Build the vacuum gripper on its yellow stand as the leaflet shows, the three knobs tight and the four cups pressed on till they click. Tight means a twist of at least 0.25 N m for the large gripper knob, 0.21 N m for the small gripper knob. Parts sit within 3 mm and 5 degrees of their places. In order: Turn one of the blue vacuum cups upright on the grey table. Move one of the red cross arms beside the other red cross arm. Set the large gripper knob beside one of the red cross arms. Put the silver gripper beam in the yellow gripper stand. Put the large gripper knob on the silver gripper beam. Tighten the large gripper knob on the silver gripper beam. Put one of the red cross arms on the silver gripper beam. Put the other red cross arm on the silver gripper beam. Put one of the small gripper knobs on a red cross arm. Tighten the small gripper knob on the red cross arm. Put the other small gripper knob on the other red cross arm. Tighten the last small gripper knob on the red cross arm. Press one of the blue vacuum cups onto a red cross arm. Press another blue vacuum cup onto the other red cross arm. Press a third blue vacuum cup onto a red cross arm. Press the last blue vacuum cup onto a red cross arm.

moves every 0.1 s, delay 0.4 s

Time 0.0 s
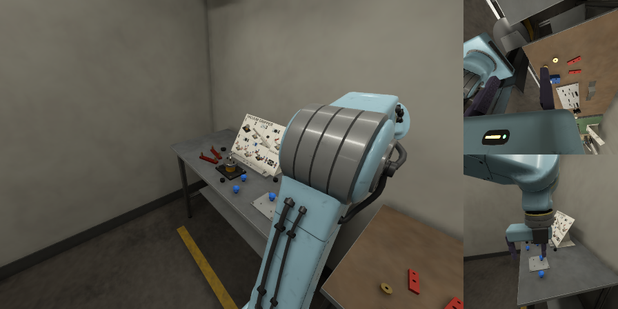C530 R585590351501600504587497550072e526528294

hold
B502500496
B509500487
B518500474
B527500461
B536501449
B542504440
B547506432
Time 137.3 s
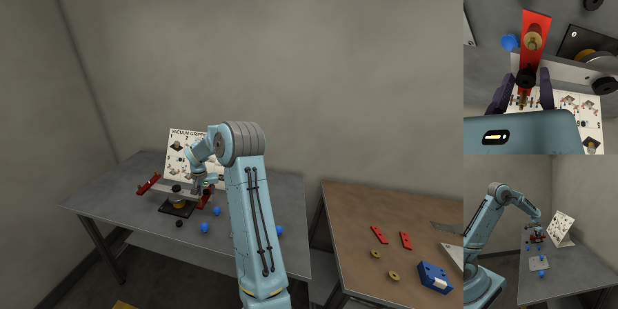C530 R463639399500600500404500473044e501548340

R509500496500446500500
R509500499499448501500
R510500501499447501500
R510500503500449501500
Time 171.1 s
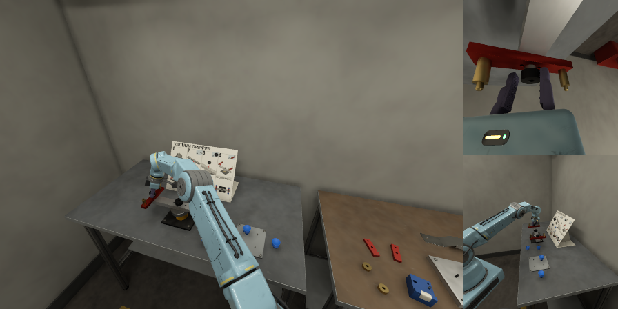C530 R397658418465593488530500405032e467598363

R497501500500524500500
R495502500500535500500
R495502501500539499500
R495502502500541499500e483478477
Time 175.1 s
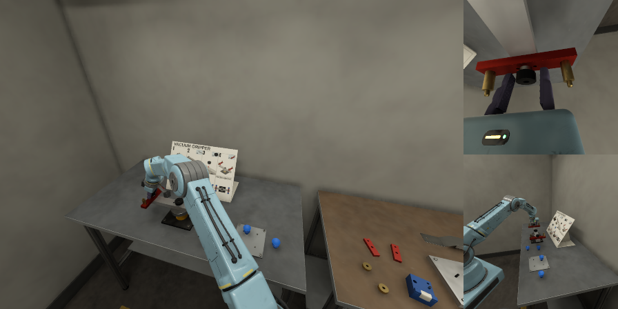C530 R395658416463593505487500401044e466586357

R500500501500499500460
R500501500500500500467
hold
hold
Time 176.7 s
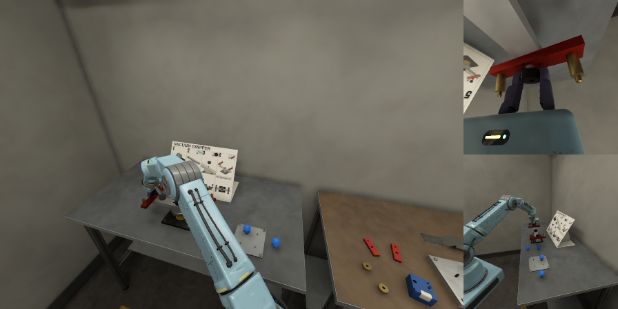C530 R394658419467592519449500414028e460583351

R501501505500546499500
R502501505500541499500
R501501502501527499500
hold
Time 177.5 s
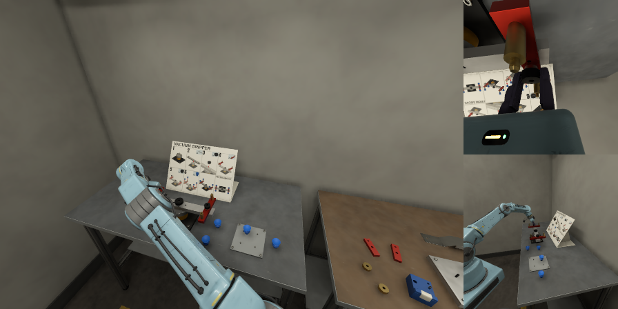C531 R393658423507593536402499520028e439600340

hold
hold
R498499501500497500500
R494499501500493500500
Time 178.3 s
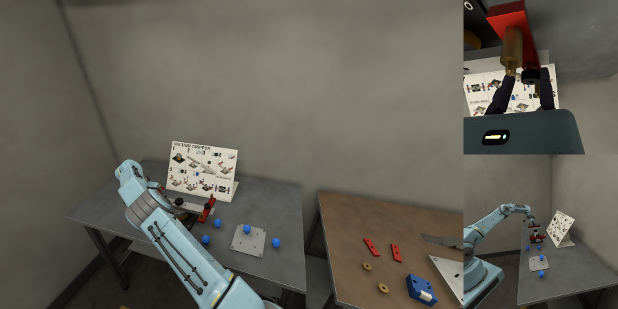C530 R393659423507593536402500520044e438602340

R502500491499455500500
R503499492500457500500
R504500493500457501500
R506500495499458501500
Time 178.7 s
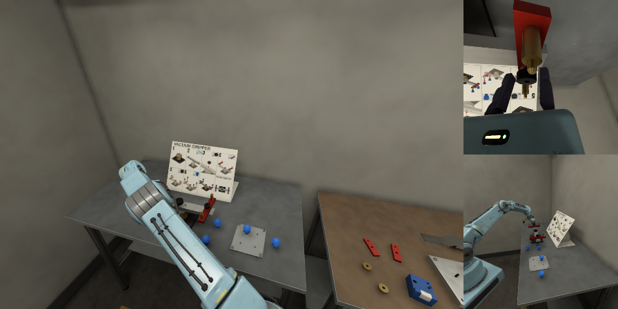C530 R391659421492593536402500478044e442591340

R507500496499458501500
R507500497499458501500
R508501498499458500500
R508500499500459500500
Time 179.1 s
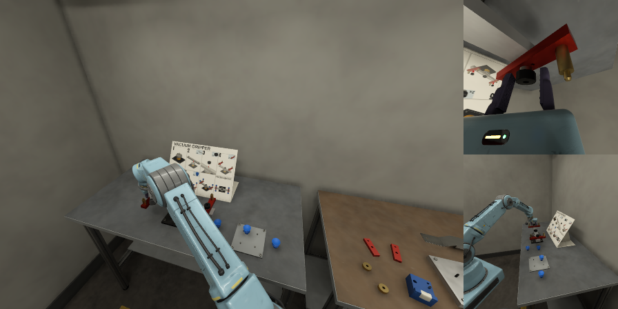C530 R392659418471593524437500422044e456582348

R506500502500468501500
R503501505499480501500
R500501506499491500460
R499501503500497500460
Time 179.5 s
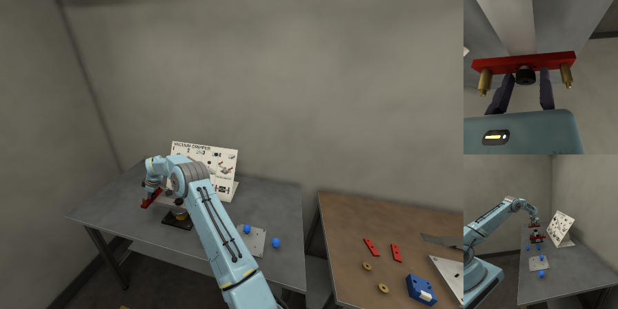C530 R395658416463593501497500400044e466587358

R500500500500500500460
R501500500500500500467
hold
hold
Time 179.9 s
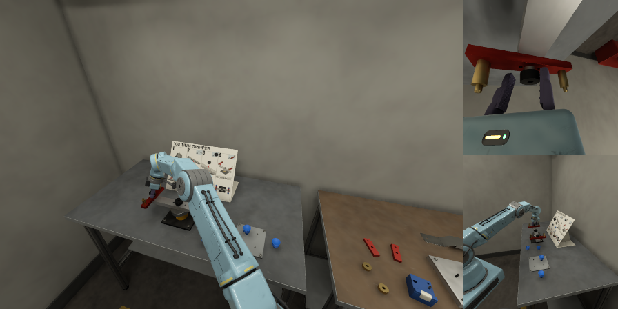C530 R397659418464593489530500405043e467597362

R500500500500509500500
R498500500500524499500
R496501500500535499500
R496501501500540499500
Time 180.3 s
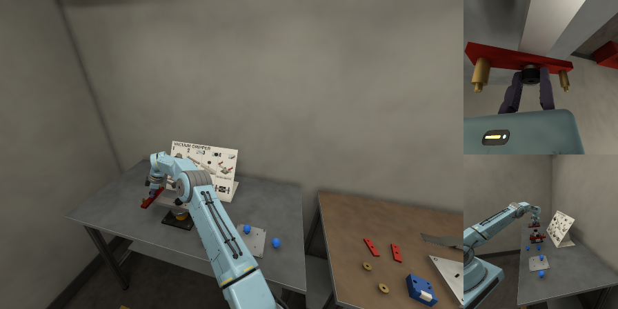C530 R397659418464593489531500405028e467597362

R496501502500542499500
R497501502500541499500
R497501503500542499500
R498501503500542499500
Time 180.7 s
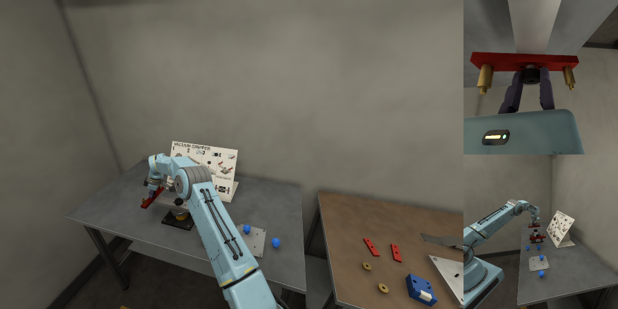C530 R395659418462592500501500400028e466590360

R498501504500543498500
R499501504500544498500
R500500505500546499500
R501500505501547499500
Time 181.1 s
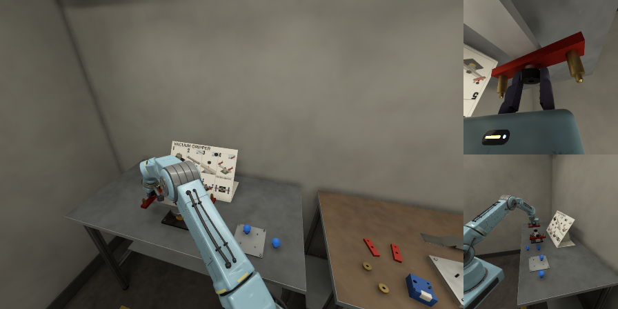C530 R394659419469592522442499419028e459583350

R502500505501546499500
R502500503501536499500
R501500500501519499500
hold
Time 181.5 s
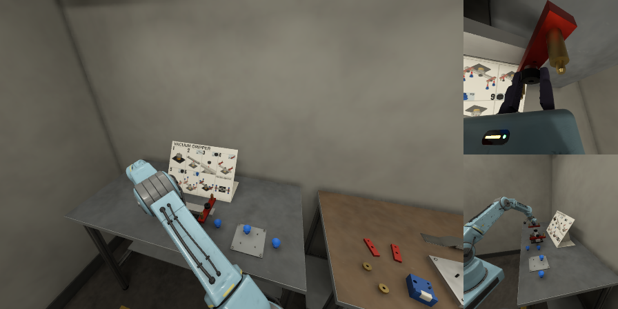C530 R393659421488593535404499471028e445588341

hold
R500500498500501499516
hold
hold
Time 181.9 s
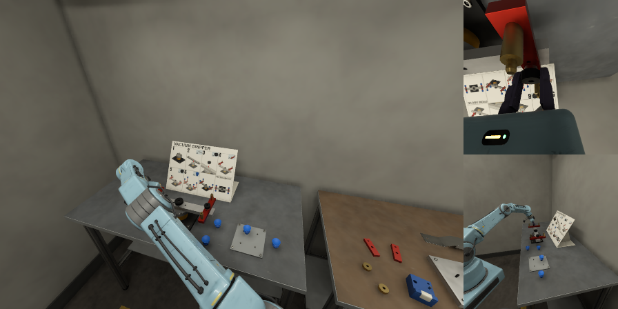C531 R393659423507593536402499521028e439601340

hold
hold
R498500501500497500500
R494499501500493500500
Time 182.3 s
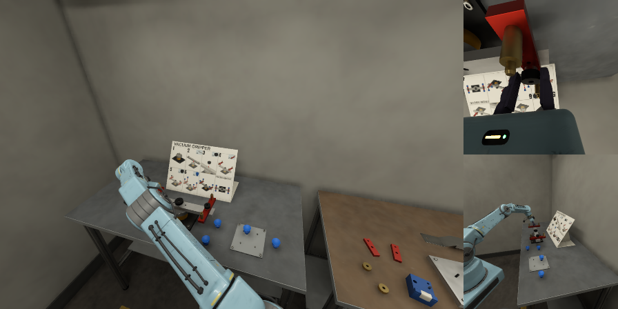C530 R393659423508593536402500521039e439601341

R494500499500482500500
R497500495500469500500
R500499492500460501500
R501499491499456501500
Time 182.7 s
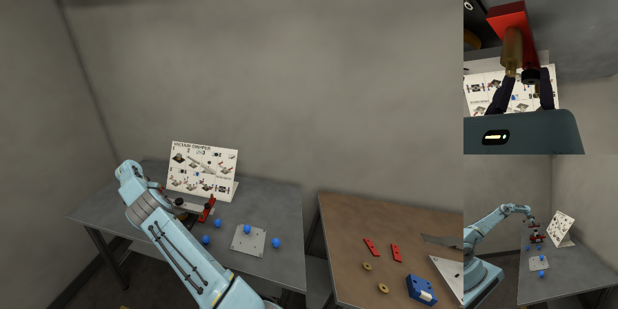C530 R393659423507593537402500520044e438602341

R502500491499456500500
R503500492500456500500
R505500493500457501500
R506499495499458501500
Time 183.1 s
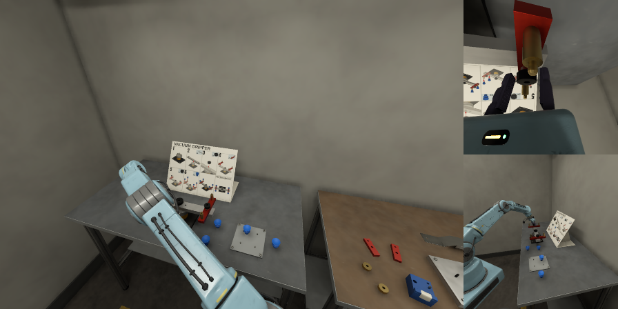C530 R391659421491593537403500477044e442591340

R507500496499457501500
R507500497499458501500
R507500498499459500500
R507500499500460500500
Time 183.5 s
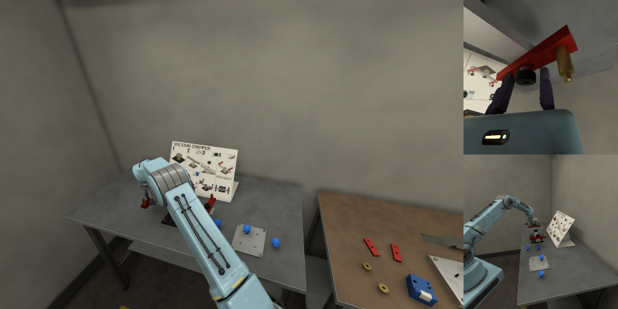C530 R392659418471593524437500422044e456582348

R507501502500467501500
R503501505499481501500
R500501505499491500460
R499501502500497500460
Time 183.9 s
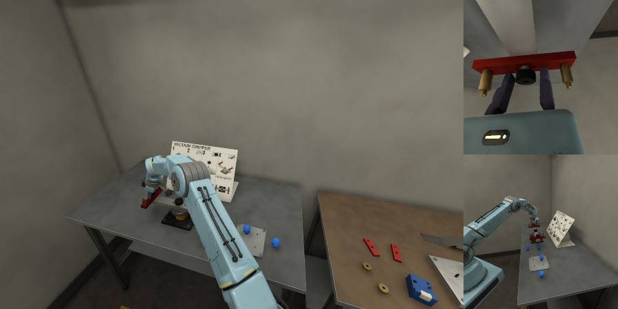C530 R395658416463593501496500400044e467587358

R500500501500500500460
R500500500500500500462
hold
hold
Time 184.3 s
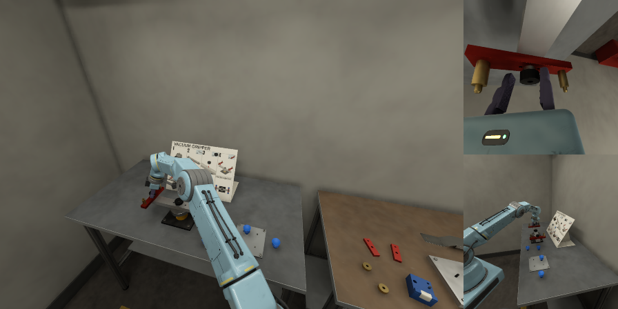C530 R397659418464593488530500405044e467597362

R498500499500509500500
R496501499500525499500e497477489
R495501500500536499500e493471483
R495501501500540499500
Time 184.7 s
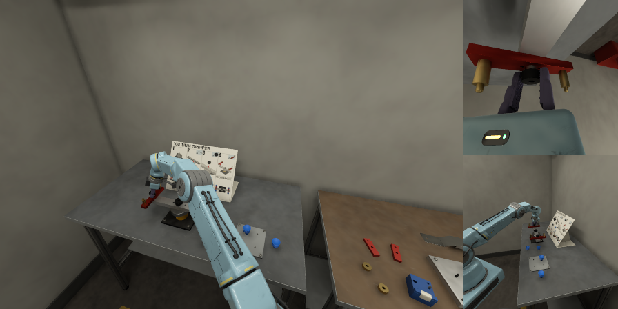C530 R397659418464593489530500405028e467597362

R495501502500542499500
R495501502500542499500
R496501503500543499500
R497501504500543499500
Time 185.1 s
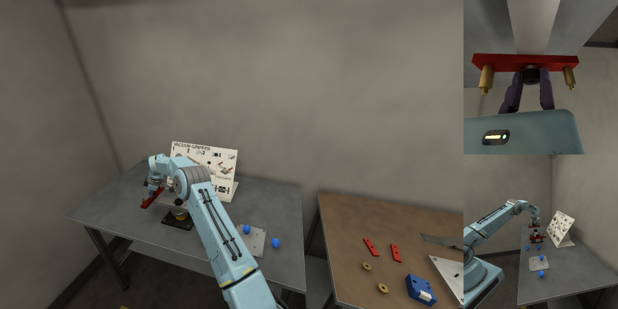C530 R395659418462593500499500400028e466590359

R497501504500544499500
R498501505500546498500
R499501506500548498500
R501501506501546499500
